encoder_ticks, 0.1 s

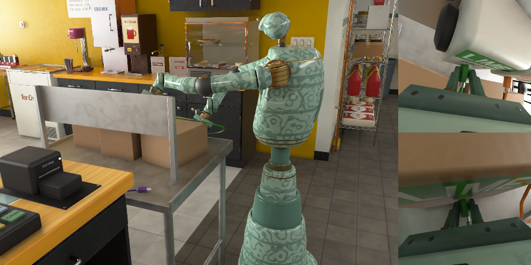R joints 74 27 -113 91 50 -38 -150, 493 -60 63, 43 39 -82, 89 -34 30, 23. L joints 81 12 -78 47 71 -105 -25, 672 237 263, 39 48 -79, 92 -14 36, 23. Torso joints 492. Base. Camera -64 1788 750, 26 -91 -33, -96 -27 -2
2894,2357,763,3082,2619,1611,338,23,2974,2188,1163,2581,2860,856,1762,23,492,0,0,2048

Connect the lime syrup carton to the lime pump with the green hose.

2886,2334,768,3057,2616,1622,336,1,2974,2193,1158,2570,2844,867,1751,0,492,0,0,2048
